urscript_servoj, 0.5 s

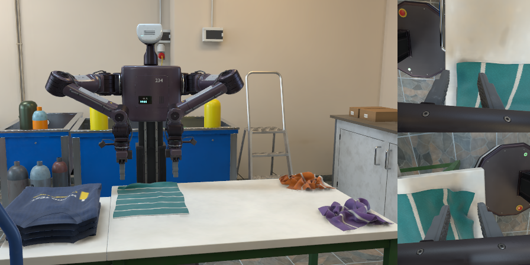R joints 96 39 -124 128 -63 -15 85, 310 -146 857, 0 0 -100, -100 0 0, 40. L joints 97 25 -124 126 -61 -13 96, 299 93 857, 0 0 -100, 100 -1 0, 41. Torso joints 756. Base. Camera 2176 -100 1349, -97 16 -16, 16 99 0
servoj([1.6736, 0.6821, -2.1630, 2.2410, -1.0968, -0.2576, 1.4762]) # right
rq_move(162) # right
servoj([1.6891, 0.4433, -2.1570, 2.2052, -1.0668, -0.2200, 1.6689]) # left
rq_move(159) # left
set_torso([0.756])
set_base([0.000, 0.000, 0.0000])

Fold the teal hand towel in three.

servoj([1.6177, 0.6437, -2.2042, 2.1631, -1.0270, -0.3005, 1.4277]) # right
rq_move(165) # right
servoj([1.6233, 0.4051, -2.1879, 2.1004, -1.0183, -0.2561, 1.6043]) # left
rq_move(166) # left
set_base([0.000, 0.000, -0.0002])
